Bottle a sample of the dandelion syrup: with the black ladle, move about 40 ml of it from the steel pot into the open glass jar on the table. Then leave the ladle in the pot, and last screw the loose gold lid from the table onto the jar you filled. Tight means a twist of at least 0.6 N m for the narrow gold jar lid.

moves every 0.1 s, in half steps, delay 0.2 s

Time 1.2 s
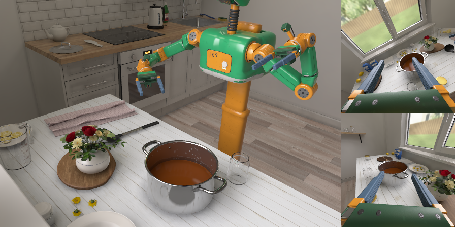C528 R483624521514516402401508488060e493611627 L581577483423529444452531582080e641609517

R476546499504538499500
R472556514506546500500e472460486
R458578543510560504500e491492489
R465594567518560507500e510520496
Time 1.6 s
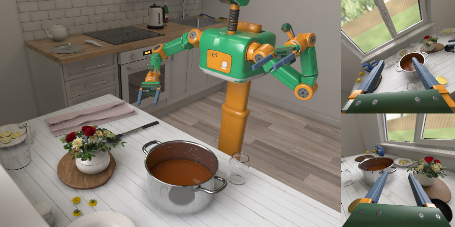C528 R476637521477519405403509525060e490605626 L581578483423529444452531582080e641609517

R478588585521556507500
R488582598523550506500
R495576602521546504500
R496568598520540503500
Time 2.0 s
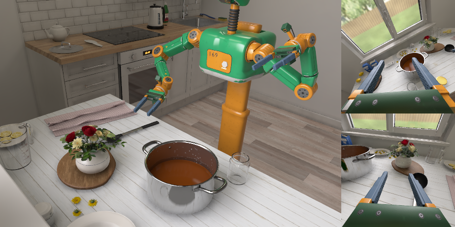C528 R472653537445529421418500557060e493611627 L581577483422529444452531582080e641609517

R499560589517534503500 L500500503
R502544569514524503500
R503530548510516501500
R502518527507510499500
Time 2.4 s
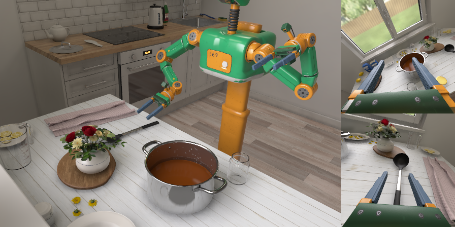C528 R472665556427536442435490575060e498615629 L581577483422529444452531582080e641609517

hold
hold
hold
R494512494500500500495
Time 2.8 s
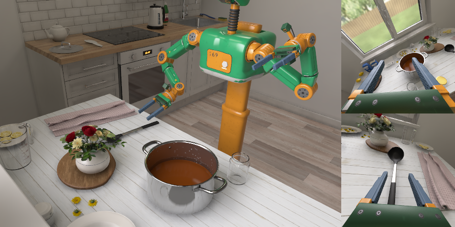C528 R472667558425537445437488577060e498616630 L581577483422529444452531582080e641609517

R489524489500500500484
R482536482
R476544476500500500494
R479544479
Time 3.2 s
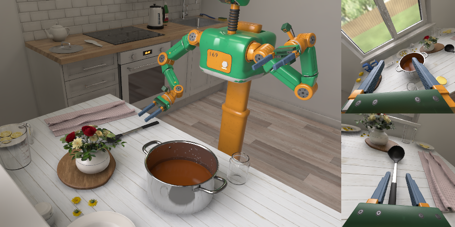C528 R469673555425537445437488577038e499619627 L581577483423529444452531582080e641609517

R486540486
R494536494
R500530500
R501522504
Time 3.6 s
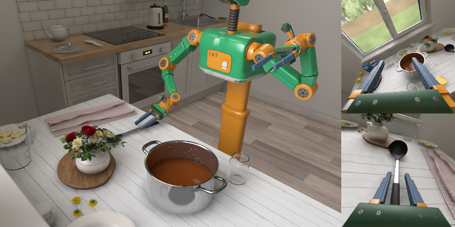C528 R466681552425537445438488577038e502623621 L581578483423529444452531582080e641609517

R500518503
hold
hold
hold
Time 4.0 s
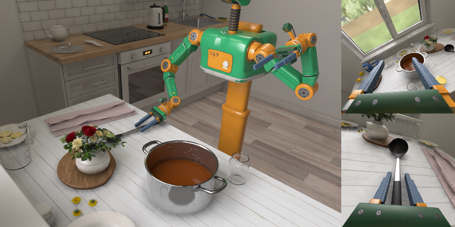C528 R466681552424534444438489578038e503625620 L582577484422528444452530582080e641609517

hold
R501512501
R501506501507498496462
hold
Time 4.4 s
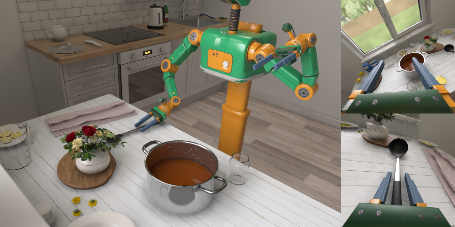C528 R466682552425535444438490578034e503624620 L581577484422529444452531582080e641609517

hold
L499498504
hold
hold
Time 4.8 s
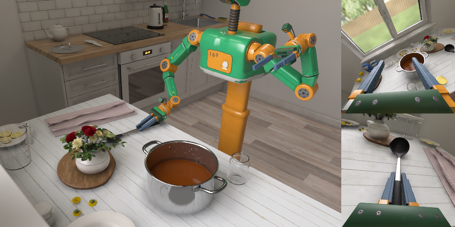C528 R467682552426537444437489577018e502624620 L581577483422529444452531582080e641609517

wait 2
R497502506
R499494504500502500500
R503484500500506500500
R513474487500514500500
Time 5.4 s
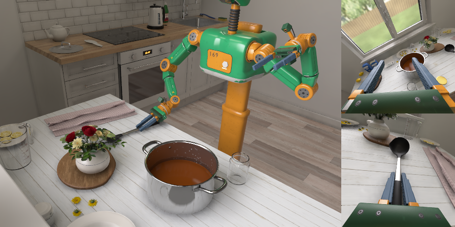C528 R466681552425537445437489577018e502624621 L581577483422529444452531582080e641609517

R525470477499522501500
R535476470499528501500e528530446
R541488467499532501500e541536428 L501500501
R541498464499534501500
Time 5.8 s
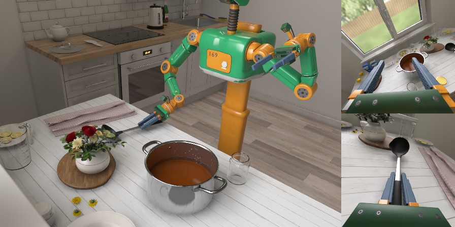C528 R471676548418538458450489586018e505627614 L581577483423529444452531582080e641609517

R541504464499532501500
R538508470500528500500
R532512479499522499500 L499498504
R520516489499512499500 L489496509500508503500
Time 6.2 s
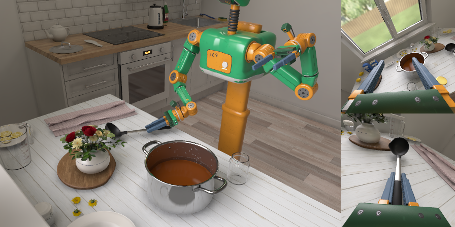C528 R479677540409537480474488596018e518633596 L581578483423529444452531582080e641609517

R507520496499504499500 L473494513501518504500
R503520500 L453488519503534511500
R501514501500500500527 L435480523503548517500
L421472526506556525500
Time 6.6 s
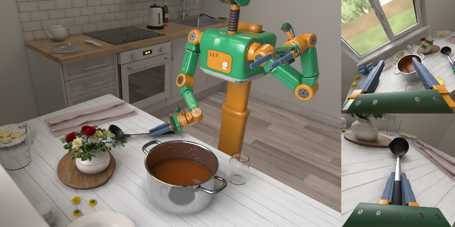C528 R482681538408537485480489597018e524633590 L573576486412525460466526590080e640608516

L415464529507560532500
L415458523510558541500
L418456517516554549500
R503494503 L414464510524544549500
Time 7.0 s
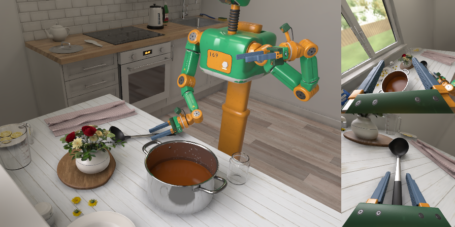C528 R482682538408537485480488597045e525633589 L558569490400507498499517599080e637607511

R509484506 L410476506534536545500
R514466508 L405494508540530537500
R518452510500502500500 L403512516543524525500
R507446513501502496500 L400530530541520512500
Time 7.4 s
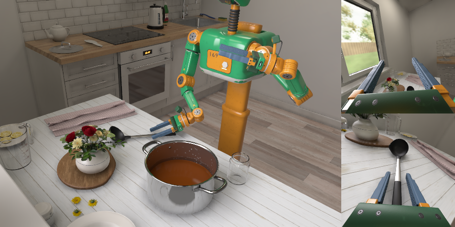C528 R484678538408537485479489597045e524633591 L538564492407472525527497596080e625611504

R487446516504502493500 L403542542538516501484
R458452517508502489500 L406554553534514491500
R431458519510502484500 L410562563530512484491
R414462522510502482500 L417570570525512480500
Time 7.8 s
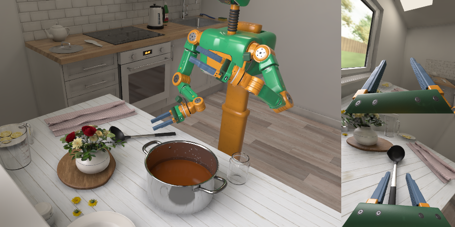C528 R482667541411544487479487597045e516632596 L517571500412461528540472587064e610619504

R407464523510500482500 L424574577521510476500
R408462527508496483500 L433578582518508473500
R414460530504494484535 L443580584514508472500
R420460530500490486500 L451582584510506473500
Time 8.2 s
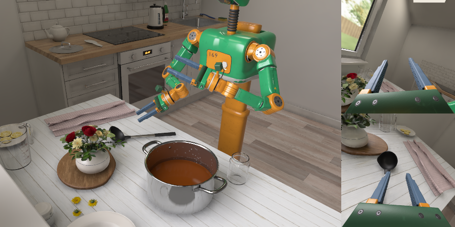C528 R460658546420559489475484595045e503626603 L499588518408472529539449577060e604620505

R424460529497488489500 L458580582507506473500
R422458527493484493500 L465582581504504473500
R421460526489482494500 L471592575501502470500
R425462522486484494500 L476604569497500466500
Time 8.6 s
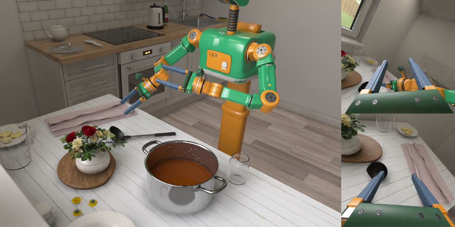C528 R445651552426565481465488593080e493616614 L491603534406486531533439573060e596612499

R434464519487486496500 L482608569493498465500
R453474513490488499500 L490612561487496468500
R472484509492492500500 L497614551484494468500
R487492504 L503616537480490469500
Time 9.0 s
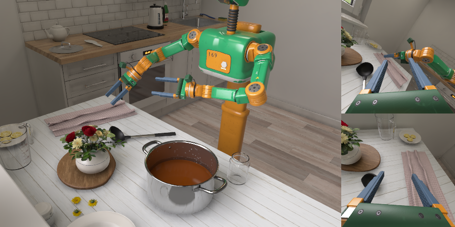C528 R431644556432565467455498589080e490607623 L486626548405509529517437576060e583608500

L507618521473486470500
L511618497463482475500
L514614474456480479500
L514596455452478486500
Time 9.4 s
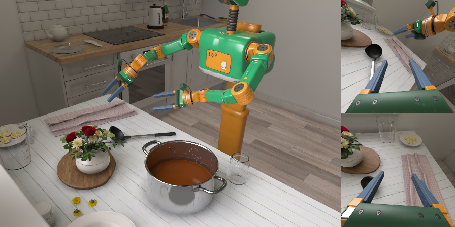C528 R429643556432564464454500589080e490606624 L487655552407534511495456590060e574612508

L511576443453480490500
L510548450463484495500
L507526465476490499500
L504510482489496500500
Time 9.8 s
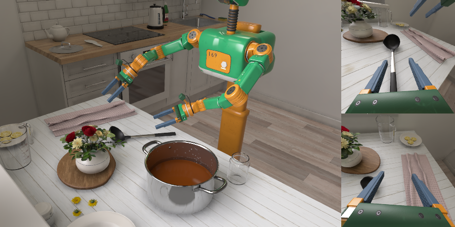C528 R429643556432564465454500589080e490607624 L488668542408538489482483597060e571618516

R503498500 L503502494496498499500
hold
hold
hold
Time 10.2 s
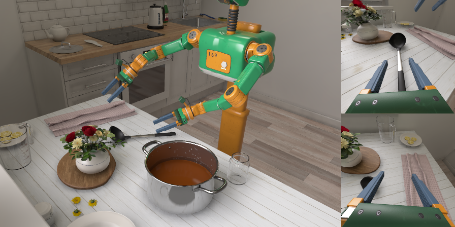C528 R429643556432564465454500589080e490607624 L488670540408537485480489597060e571619517

L503500500
R506498500
hold
R504498501
R504498501
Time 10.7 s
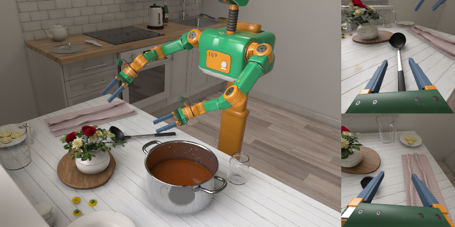C528 R429643556432564464454500589080e490607624 L488670540408538485480489597060e571619517

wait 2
L493512501501500501490
L483524503500500500478
L479534504500498500500
L480540506
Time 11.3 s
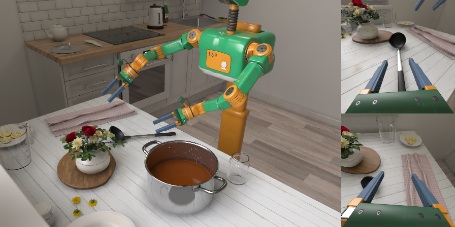C528 R429643556432564465454500589080e490606625 L486673540408537485480489597038e570620520

L487538504
L499532501
L506526500
L506520500
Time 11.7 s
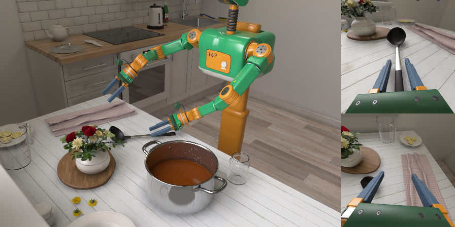C528 R429643556432564465454500589080e490606625 L482680541408537485479489597038e569624529

L504512501
L504512501501500496500
hold
hold
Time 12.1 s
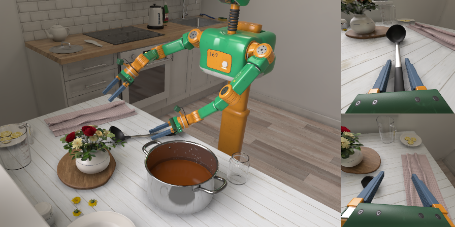C528 R430642556432564465454500589080e490607624 L482682541408535484479490597038e569624532

L503508500
L503506500504500496462
hold
hold
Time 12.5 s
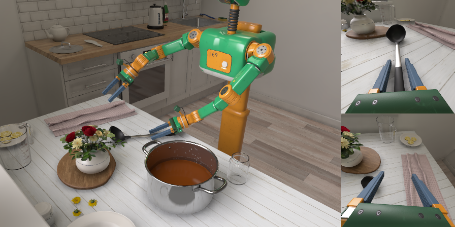C528 R429643556432564465454500589080e490607624 L483682540408536483479491597026e569624531

L501504507
R500500503
L500496506
L501488504
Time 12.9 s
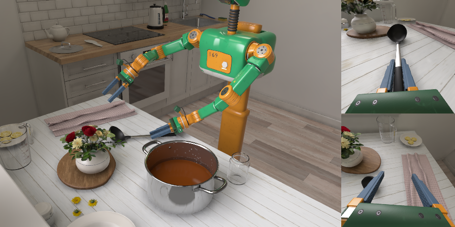C528 R429643556432564465454500589080e490607624 L483682540408536484479490597018e569624531

L503468497503500500500
L507452490506500503500
R506498500 L515436479514498503500
L522424466520498503500
